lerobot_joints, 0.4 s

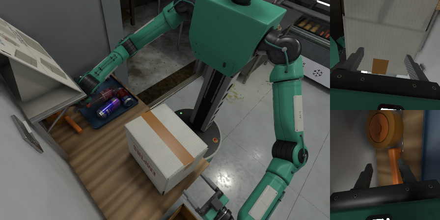R joints 39 34 -39 80 16 -70 -60, 762 -382 906, 59 -28 -76, -80 -7 -59, 56. L joints 36 41 -37 57 142 -95 -103, 603 305 961, -11 -99 0, 99 -11 0, 90. Torso joints 736. Base. Camera 856 300 1667, -48 -37 -79, -69 72 9
{"right_j1.pos": 38.9, "right_j2.pos": 34.5, "right_j3.pos": -38.9, "right_j4.pos": 80.4, "right_j5.pos": 15.7, "right_j6.pos": -70.1, "right_j7.pos": -59.8, "right_grip.pos": 51, "left_j1.pos": 35.5, "left_j2.pos": 41.1, "left_j3.pos": -36.8, "left_j4.pos": 57.3, "left_j5.pos": 141.6, "left_j6.pos": -94.8, "left_j7.pos": -102.6, "left_grip.pos": 82, "t1.pos": 735.7, "forward.pos": 0.0, "left.pos": 0.0, "turn_left.pos": 0.0}

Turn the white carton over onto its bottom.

{"right_j1.pos": 33.4, "right_j2.pos": 38.6, "right_j3.pos": -31.7, "right_j4.pos": 94.2, "right_j5.pos": 35.6, "right_j6.pos": -65.6, "right_j7.pos": -60.9, "right_grip.pos": 65, "left_j1.pos": 35.6, "left_j2.pos": 41.1, "left_j3.pos": -36.8, "left_j4.pos": 57.2, "left_j5.pos": 141.6, "left_j6.pos": -94.8, "left_j7.pos": -102.5, "left_grip.pos": 82, "t1.pos": 735.7, "forward.pos": 0.0, "left.pos": -0.1, "turn_left.pos": 0.0}
